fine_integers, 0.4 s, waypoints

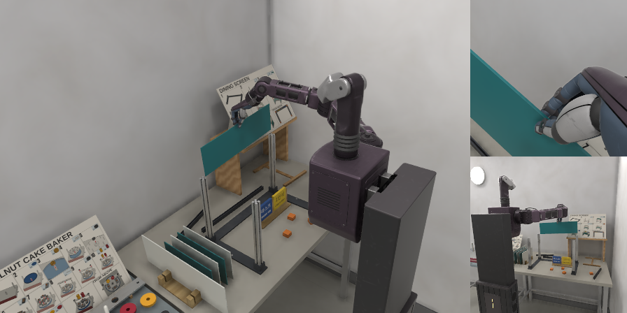R 645 -236 459, 2 15 -99, 97 22 5, 0, tips 12 35 104, 16 47 105, 3 45 105, -11 42 101, -23 41 92. Base. Camera -361 849 1157, 60 -63 -50, -75 -66 -7
64504,-23621,45851,-19080,-23877,-1959,0,1204,3535,10436,1619,4653,10533,289,4480,10495,-1090,4224,10114,-2255,4106,9173,0,0,0

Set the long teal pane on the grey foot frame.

64427,-23051,45052,-19094,-23885,-1983,0,1126,6426,8842,1573,2650,9471,364,3937,10210,-1009,3860,9925,-2238,4097,9169,1,2,-3
